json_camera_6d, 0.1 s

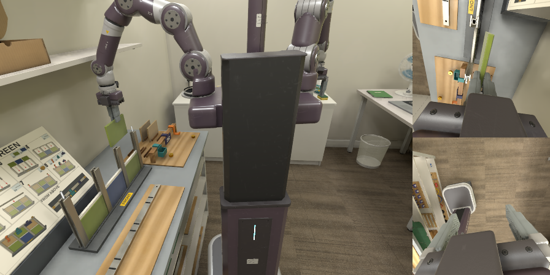R 519 -216 1103, 5 88 46, 100 -4 -3, 94. L -400 -82 985, 4 88 48, -98 -5 18, 8. Base. Camera 683, -5 -88 -47
{"right": {"position": [0.519, -0.216, 1.103], "rotation": [0.002, -0.465, 0.885, 0.999, -0.045, -0.026], "gripper": 0.094}, "left": {"position": [-0.400, -0.082, 0.985], "rotation": [-0.179, 0.475, -0.862, -0.983, -0.048, 0.177], "gripper": 0.008}, "base": [0.000, 0.000, 0.000]}

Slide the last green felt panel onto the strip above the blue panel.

{"right": {"position": [0.519, -0.216, 1.102], "rotation": [0.002, -0.466, 0.885, 0.999, -0.044, -0.025], "gripper": 0.094}, "left": {"position": [-0.399, -0.075, 0.921], "rotation": [-0.178, 0.467, -0.866, -0.983, -0.042, 0.180], "gripper": 0.007}, "base": [0.000, 0.000, 0.000]}
